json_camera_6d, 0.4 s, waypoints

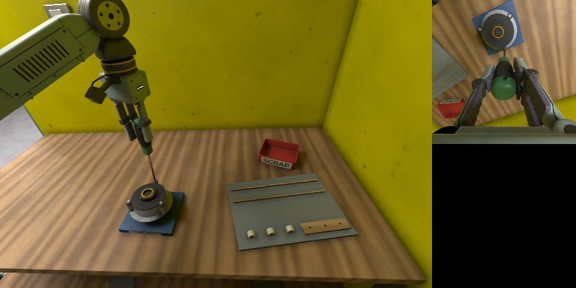R -185 -29 510, 5 81 59, -88 -24 41, 31. Base. Camera 511, -6 -81 -58
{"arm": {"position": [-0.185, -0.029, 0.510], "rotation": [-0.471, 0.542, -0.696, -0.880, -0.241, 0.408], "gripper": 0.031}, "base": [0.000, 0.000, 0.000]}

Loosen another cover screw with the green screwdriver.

{"arm": {"position": [-0.188, -0.027, 0.515], "rotation": [0.401, 0.522, -0.753, -0.915, 0.277, -0.295], "gripper": 0.022}, "base": [0.000, 0.000, 0.000]}
